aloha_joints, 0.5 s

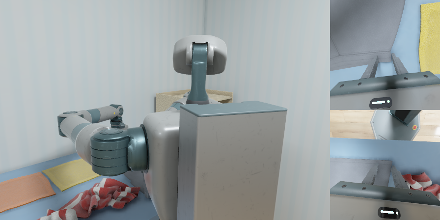R joints 97 -1 -102 130 88 -78 110, 314 62 19, 1 -3 -100, -36 93 -3, 50. L joints 87 22 -89 66 -92 86 -112, 752 156 20, 1 -3 -100, -41 91 -3, 50. Torso joints 602. Base. Camera -526 284 563, 93 -30 -22, -30 -95 1
[1.511, 0.391, -1.555, 1.155, -1.610, 1.507, -1.960, 0.39, 1.687, -0.020, -1.780, 2.273, 1.531, -1.369, 1.915, 0.39, 0.602, 0.000, 0.000, 0.000]

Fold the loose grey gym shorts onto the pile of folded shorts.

[1.502, 0.388, -1.558, 1.150, -1.615, 1.497, -1.962, 0.39, 1.678, -0.020, -1.791, 2.271, 1.517, -1.366, 1.915, 0.39, 0.602, 0.000, 0.000, 0.000]
